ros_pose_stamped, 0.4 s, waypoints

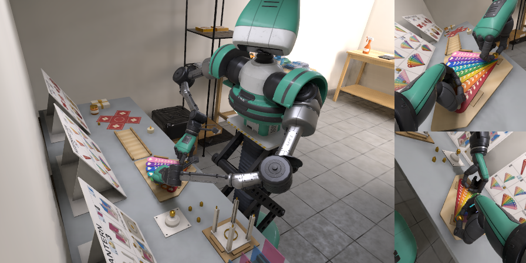R 303 -101 23, 1 0 -100, 88 47 1, 5, tips 17 32 106, 18 60 108, 7 45 63, -10 41 56, -22 42 51. L 422 -34 11, -27 -22 -94, -19 97 -17, 0, tips 18 -38 106, 19 -56 108, 6 -43 74, -10 -40 66, -21 -39 60. Base. Camera 800 742 747, -47 -73 -49, -86 51 6
right_pose: {position: {x: 0.3028, y: -0.1008, z: 0.0228}, orientation: {x: 0.517, y: 0.856, z: 0.001, w: 0.004}}
right_gripper: {position: 0.0054}
right_thumb: {thumb_x: 0.0174, thumb_y: 0.0319, thumb_z: 0.1063}
right_index: {index_x: 0.0181, index_y: 0.0597, index_z: 0.1084}
right_middle: {middle_x: 0.0068, middle_y: 0.0449, middle_z: 0.0626}
right_ring: {ring_x: -0.0099, ring_y: 0.0411, ring_z: 0.0561}
right_little: {little_x: -0.0218, little_y: 0.0416, little_z: 0.0510}
left_pose: {position: {x: 0.4218, y: -0.0342, z: 0.0112}, orientation: {x: 0.082, y: -0.981, z: 0.100, w: 0.148}}
left_gripper: {position: 0.0000}
left_thumb: {thumb_x: 0.0180, thumb_y: -0.0377, thumb_z: 0.1058}
left_index: {index_x: 0.0186, index_y: -0.0557, index_z: 0.1077}
left_middle: {middle_x: 0.0058, middle_y: -0.0434, middle_z: 0.0742}
left_ring: {ring_x: -0.0098, ring_y: -0.0405, ring_z: 0.0663}
left_little: {little_x: -0.0213, little_y: -0.0388, little_z: 0.0598}
base: {forward: 0.0000, left: 0.0000, turn_left: 0.000}

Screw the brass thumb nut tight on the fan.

right_pose: {position: {x: 0.3026, y: -0.1001, z: 0.0256}, orientation: {x: 0.345, y: 0.939, z: -0.003, w: 0.002}}
right_gripper: {position: 0.0133}
right_thumb: {thumb_x: 0.0174, thumb_y: 0.0267, thumb_z: 0.1071}
right_index: {index_x: 0.0172, index_y: 0.0670, index_z: 0.1075}
right_middle: {middle_x: 0.0068, middle_y: 0.0439, middle_z: 0.0681}
right_ring: {ring_x: -0.0099, ring_y: 0.0400, ring_z: 0.0601}
right_little: {little_x: -0.0218, little_y: 0.0406, little_z: 0.0545}
left_pose: {position: {x: 0.4208, y: -0.0339, z: 0.0079}, orientation: {x: 0.082, y: -0.980, z: 0.100, w: 0.148}}
left_gripper: {position: 0.0006}
left_thumb: {thumb_x: 0.0168, thumb_y: -0.0344, thumb_z: 0.1079}
left_index: {index_x: 0.0184, index_y: -0.0560, index_z: 0.1079}
left_middle: {middle_x: 0.0057, middle_y: -0.0435, middle_z: 0.0734}
left_ring: {ring_x: -0.0098, ring_y: -0.0405, ring_z: 0.0664}
left_little: {little_x: -0.0205, little_y: -0.0388, little_z: 0.0590}
